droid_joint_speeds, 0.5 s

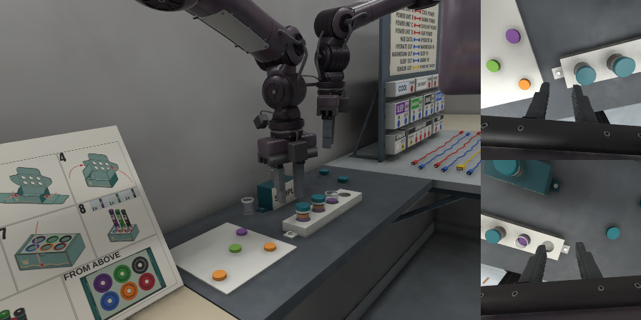R joints 105 40 -113 112 -70 2 138, 447 -147 151, 6 3 -100, 40 -92 0, 40. L joints 93 30 -110 112 -71 -5 152, 392 91 91, 0 0 -100, -32 -95 0, 31. Torso joints 782. Base. Camera -10 601 324, 71 -67 -23, -70 -71 -9

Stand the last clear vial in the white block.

[-0.09, -0.63, 0.07, -0.58, 0.10, 0.12, -0.25, 0.63, 0.05, 0.73, -0.25, 0.12, 0.17, -0.11, -0.64, 0.72, -0.001, 0.000, 0.000, 0.000]
